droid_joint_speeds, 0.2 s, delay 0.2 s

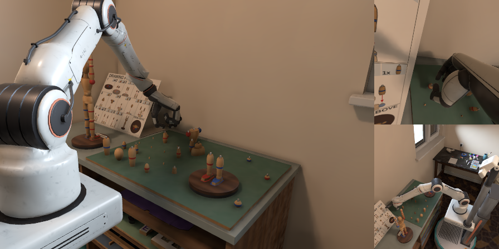R joints -29 48 74 -62 60 80, 753 250 54, 0 0 -100, 77 -64 0, 3, tips 24 49 154, 26 85 156, 9 62 105, -14 57 94, -31 56 84. Torso joints 461. Base. Camera -158 -517 435, 78 56 -29, 59 -81 4

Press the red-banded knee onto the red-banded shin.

[0.01, 0.09, 0.03, -0.04, -0.11, 0.15, 0.98, 0.000, 0.000, 0.000, 0.000, 0.000, 0.000, 0.000, 0.000, 0.000, 0.000, 0.000, 0.000, 0.000, 0.000, 0.000, 0.000, 0.000, 0.000, 0.00]
